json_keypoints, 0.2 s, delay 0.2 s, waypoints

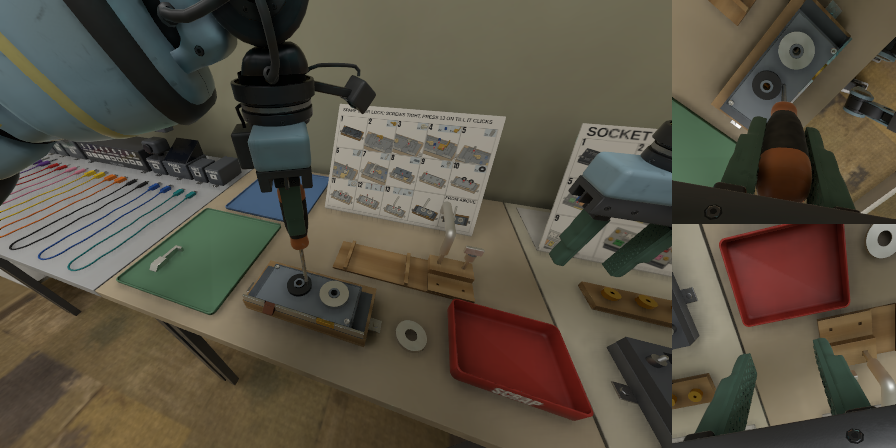R 387 -324 209, 0 0 -100, 35 94 0, 46. L 454 35 238, 1 -1 -100, -99 -12 -1, 29. Base. Camera 223 -5 419, 76 -4 -65, -5 -100 0
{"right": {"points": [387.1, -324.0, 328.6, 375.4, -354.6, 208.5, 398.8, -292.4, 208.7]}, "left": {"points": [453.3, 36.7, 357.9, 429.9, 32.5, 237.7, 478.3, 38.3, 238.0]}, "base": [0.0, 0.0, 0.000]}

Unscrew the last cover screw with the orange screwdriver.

{"right": {"points": [386.6, -324.7, 328.3, 375.1, -354.6, 208.0, 398.8, -292.5, 208.6]}, "left": {"points": [474.9, 60.1, 352.9, 467.5, 65.4, 232.8, 483.3, 53.1, 232.9]}, "base": [0.2, -0.4, 0.000]}
